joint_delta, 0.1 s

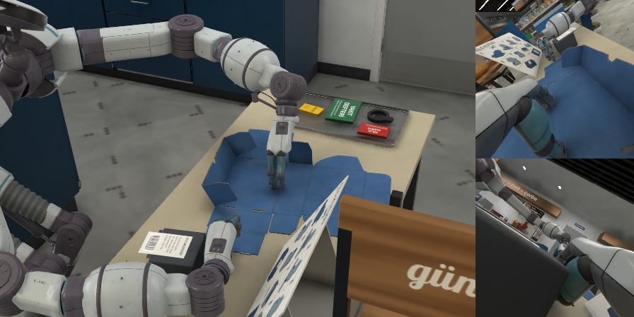R joints 92 50 -54 69 150 -75 -88, 809 -258 32, 4 71 -70, 3 70 71, 25, tips 22 37 152, 30 83 155, 6 83 155. L joints 125 31 -93 69 121 -63 -57, 881 67 22, 0 -1 -100, -6 100 -1, 90, tips 21 -1 153, 29 -112 154, 5 -111 154. Torso joints 279. Base. Camera 1119 -1366 1084, -20 80 -57, 98 21 -4

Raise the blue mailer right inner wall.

R501493498494496501501508t499491501i500499500m500499500 L490494495489498499492499t500498500i500499500m500499501 T499 B500500500
